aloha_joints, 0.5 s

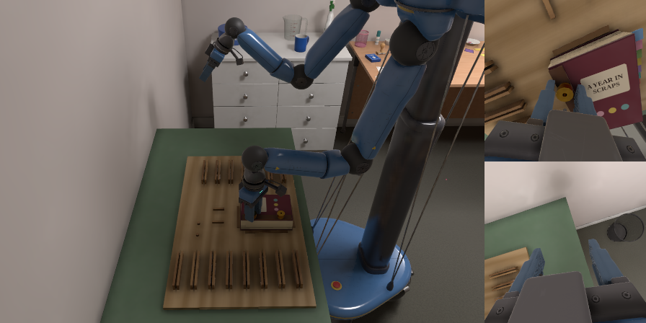R joints 8 25 106 0 -98 0, 649 -296 295, 54 -7 -84, -14 -99 0, 70. L joints 10 7 97 0 -105 -45, 474 282 81, 0 0 -100, -57 -82 0, 32. Torso joints 750. Base. Camera 525 1143 973, -1 -79 -62, -100 2 0
[0.166, 0.128, 1.701, 0.001, -1.829, -0.778, 0.34, 0.141, 0.443, 1.844, 0.003, -1.711, -0.004, 0.75, 0.750, 0.000, 0.000, 0.000]

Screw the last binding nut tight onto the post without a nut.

[0.164, 0.127, 1.701, -0.001, -1.828, 0.400, 0.34, 0.141, 0.443, 1.844, 0.003, -1.711, -0.004, 0.75, 0.750, 0.000, 0.000, 0.000]
